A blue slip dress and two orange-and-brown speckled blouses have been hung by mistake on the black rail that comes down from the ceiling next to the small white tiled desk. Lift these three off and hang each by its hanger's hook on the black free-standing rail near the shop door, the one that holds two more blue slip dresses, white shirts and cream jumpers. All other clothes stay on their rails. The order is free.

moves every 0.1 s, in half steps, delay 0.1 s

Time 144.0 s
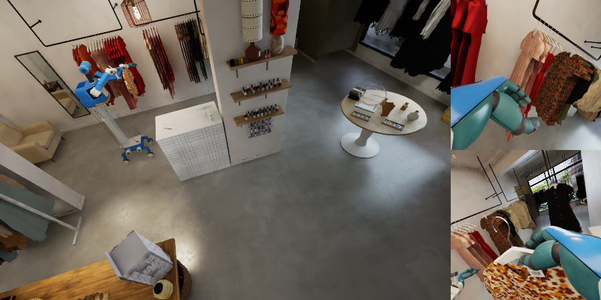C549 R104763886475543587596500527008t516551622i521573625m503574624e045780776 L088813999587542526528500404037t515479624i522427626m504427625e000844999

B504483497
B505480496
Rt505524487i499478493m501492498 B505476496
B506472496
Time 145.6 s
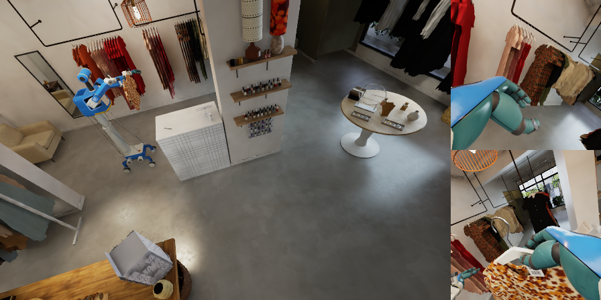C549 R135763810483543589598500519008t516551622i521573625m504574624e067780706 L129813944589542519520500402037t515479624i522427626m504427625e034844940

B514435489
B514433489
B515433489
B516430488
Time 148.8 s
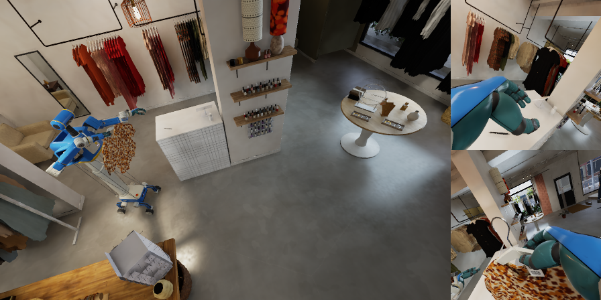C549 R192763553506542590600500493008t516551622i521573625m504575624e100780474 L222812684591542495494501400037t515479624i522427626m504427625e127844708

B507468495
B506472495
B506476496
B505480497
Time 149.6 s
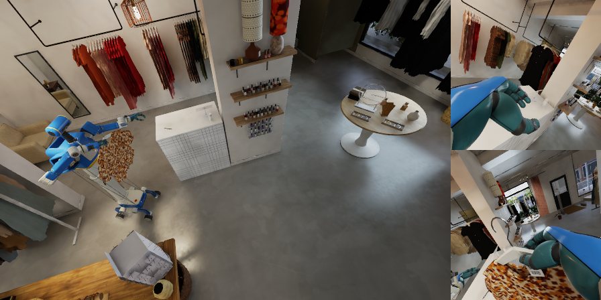C549 R194763528508542590600500491008t516551622i521573625m504575624e100779450 L227812659590542493492501400037t515479624i522427626m504427625e133844683

hold
B502500500
B505500500
B509500501
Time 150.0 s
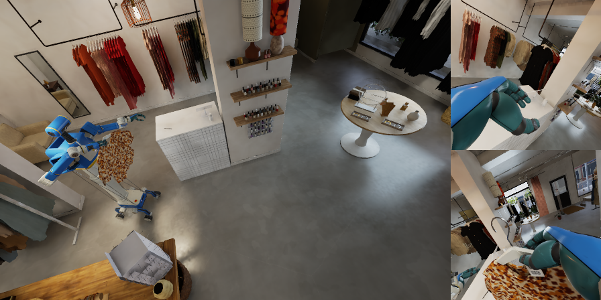C549 R194763529509542590600500491008t516551622i521573625m504574624e101780449 L227812659591542493492500400037t515479624i522427626m504427625e134844683

B513500501
B516500500
B519500500
B523500500
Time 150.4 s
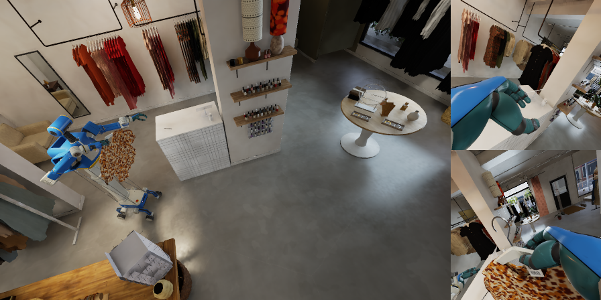C549 R200763529508543590600500491008t516551622i521573625m504574624e106780448 L233812659590542493492500400037t515479624i522427626m504427625e139844682

B527500500
B530501500
B533501500
B536500500
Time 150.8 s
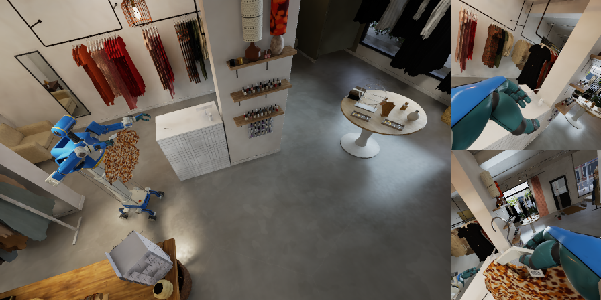C549 R212763527508542590600500491008t516551622i521573625m504574624e117780447 L245812657591542493492500400037t515479624i522427626m504427625e150844681

B539500500
B542500500
B545500500
B547500500
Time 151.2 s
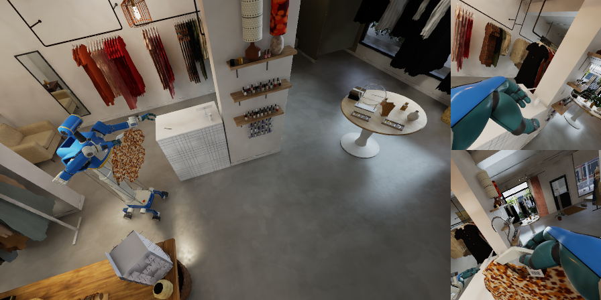C549 R232763526508543590600500491008t516551622i521573625m504574624e139780445 L265812656590542493492500400037t515479624i522427626m504427625e172844679

B550501500
B553501500
B556501500
B558500500
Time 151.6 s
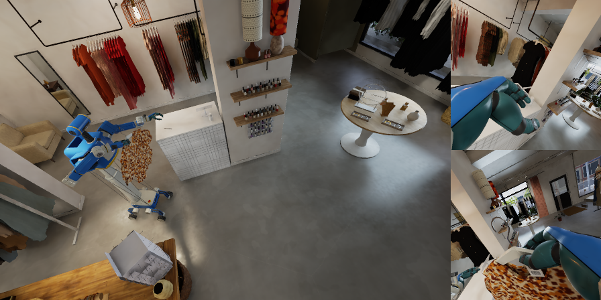C549 R251763524508542590600500491008t516551622i521573625m504574624e155780444 L284812654591542493492500400037t515479624i522427626m504427625e188844678

B560500500
B562500500
B565501500
B566501500
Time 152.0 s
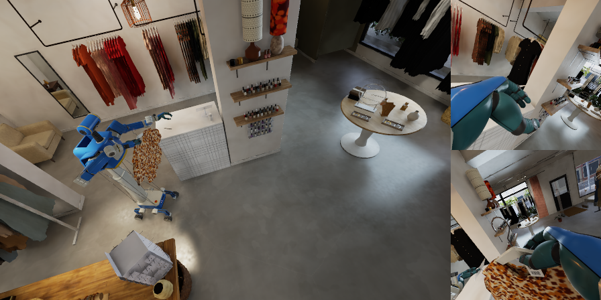C549 R278763522508543590600500491008t516551622i521573625m504574624e181780442 L311812652590542493492500400037t515479624i522427626m504427625e215844675

B568501500
B569500501
B571500501
B572501500
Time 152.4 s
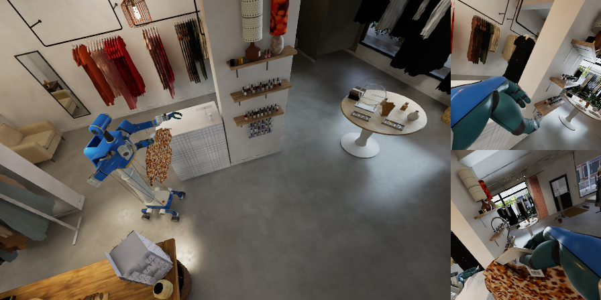C549 R312763519508543590600500491008t516551622i521573625m504574624e218780438 L344812649590542493492500400037t515479624i522427626m504427625e251844672

B574501500
B573500500
B574500500
B575501500
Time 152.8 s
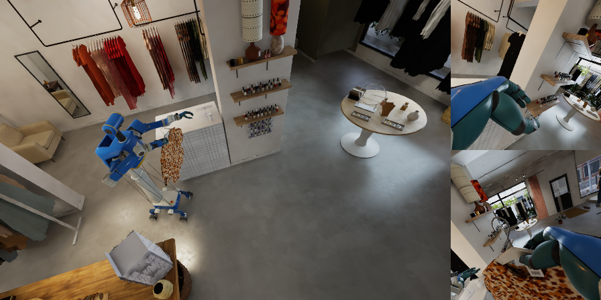C549 R345763516508543590600500491008t516551622i521573625m504574624e250780436 L377813646590542493492500400037t515479624i522427626m504427625e283844669

B577501500
B577500500
B576500500
B576501500
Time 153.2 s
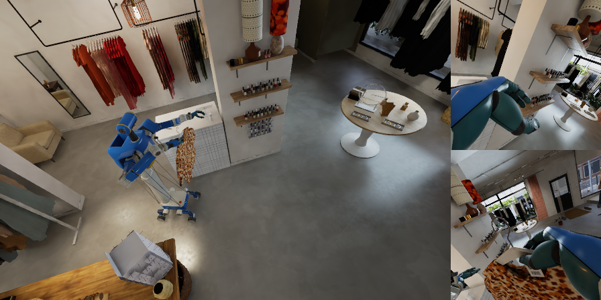C549 R377763513508543590600500491008t516551622i521573625m504574624e284780433 L410812643590542493492500400037t515479624i522427626m504427625e317844666

B576501500
B577501500
B577501501
B575501501
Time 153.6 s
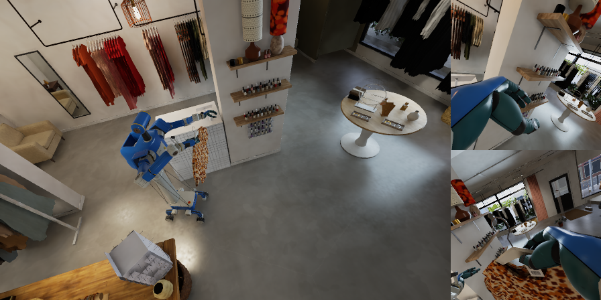C549 R406763510508542590600500491008t516551622i521573625m504574624e309780430 L439812640590542493492500400037t515479624i522427626m504427625e342844664

B573500500
B574500500
B573500500
B571501500
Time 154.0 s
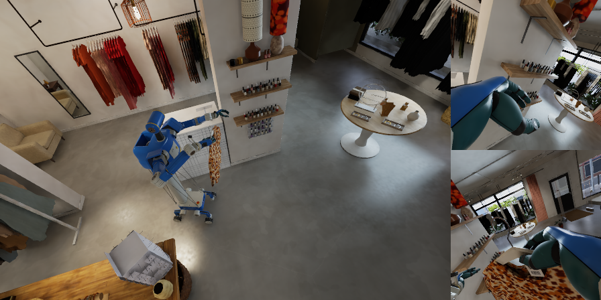C549 R443763508508543590600500491008t516551622i522573625m504574624e349780427 L475812638590542493492500400037t515479624i522427626m504427625e382844661

B568501500
B568500500
B566500500
B565501500
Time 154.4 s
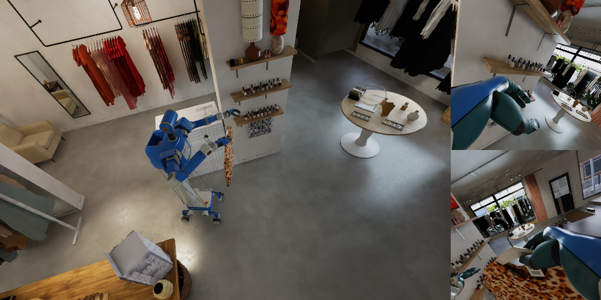C549 R469763505508543590600500491008t516551622i522573625m504574624e371780425 L501813635590542493492500400037t515479624i522427626m504427625e404844659

B562501500
B560500500
B558500500
B555500500
